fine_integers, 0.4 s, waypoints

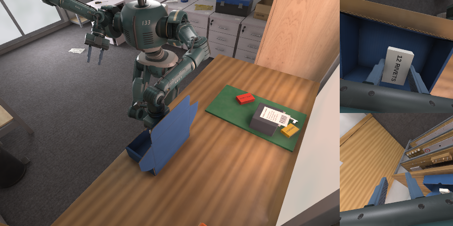R 388 -122 1080, 71 0 -70, -50 71 -50, 40. L 597 299 924, 1 0 -100, -95 31 -1, 49. Base. Camera 1039 546 1587, -62 -27 -74, -34 94 -6
38847,-12205,107997,-9100,22035,-3768,4026,59679,29863,92351,-18395,25408,-124,4895,0,0,0

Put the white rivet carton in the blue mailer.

38833,-12174,108017,-9100,22034,-3761,4026,60265,29994,85314,-18337,25370,-179,4609,8,-11,1
